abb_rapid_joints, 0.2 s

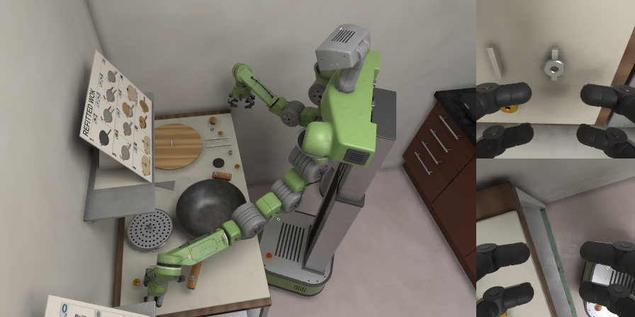R joints 14 -19 84 54 52 -151 -148, 477 -343 122, 4 -19 -98, -98 -19 0, 36, tips 18 -26 131, 18 26 130, -18 26 131, -18 -26 130. L joints 50 26 44 30 38 -95 -85, 521 667 64, 35 17 -92, -44 90 0, 35, tips 18 26 131, 18 -26 130, -18 -25 130, -18 26 130. Torso joints 681. Base. Camera 133 952 1327, 16 -61 -78, -96 -29 2
T_ROB_R: MoveAbsJ [14.3,-18.6,84.1,53.9,51.5,-151.1,-147.6], vmax, fine, tool0;
T_ROB_R: g_MoveTo 36.3;
T_ROB_R: Set_thumb [18.3,-26.3,130.9];
T_ROB_R: Set_index [18.4,26.0,130.3];
T_ROB_R: Set_middle [-18.4,26.5,131.1];
T_ROB_R: Set_ring [-18.4,-26.2,130.4];
T_ROB_L: MoveAbsJ [50.5,26.5,44.2,30.0,38.1,-95.3,-85.5], vmax, fine, tool0;
T_ROB_L: g_MoveTo 35.5;
T_ROB_L: Set_thumb [18.3,25.7,130.8];
T_ROB_L: Set_index [18.4,-25.8,130.4];
T_ROB_L: Set_middle [-18.4,-25.3,130.3];
T_ROB_L: Set_ring [-18.4,25.5,130.5];
Set_torso [681.5];
Set_base [0.0,0.0,0.0];

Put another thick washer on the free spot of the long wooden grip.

T_ROB_R: g_MoveTo 36.5;
T_ROB_R: Set_thumb [18.3,-26.2,130.9];
T_ROB_R: Set_index [18.4,25.5,130.0];
T_ROB_R: Set_middle [-18.4,26.2,131.0];
T_ROB_R: Set_ring [-18.4,-26.0,130.0];
T_ROB_L: MoveAbsJ [50.3,27.3,42.9,29.5,37.6,-94.0,-86.1], vmax, fine, tool0;
T_ROB_L: g_MoveTo 35.4;
T_ROB_L: Set_thumb [18.3,26.2,130.5];
T_ROB_L: Set_index [18.4,-25.7,130.5];
T_ROB_L: Set_middle [-18.4,-25.2,130.4];
T_ROB_L: Set_ring [-18.4,25.4,130.5];
